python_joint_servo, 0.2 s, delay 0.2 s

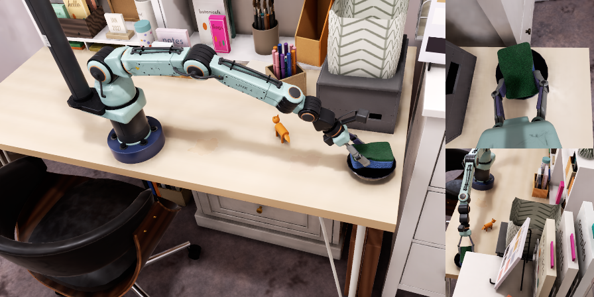R joints 85 76 10 47 -5 21 -19, 138 -642 809, 28 -57 -77, -90 -44 0, 50. Camera -617 -797 1584, 57 44 -69, 49 -86 -15
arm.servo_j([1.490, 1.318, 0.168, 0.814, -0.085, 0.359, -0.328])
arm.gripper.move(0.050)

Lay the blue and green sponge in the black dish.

arm.servo_j([1.487, 1.357, 0.166, 0.782, -0.087, 0.351, -0.330])
arm.gripper.move(0.048)
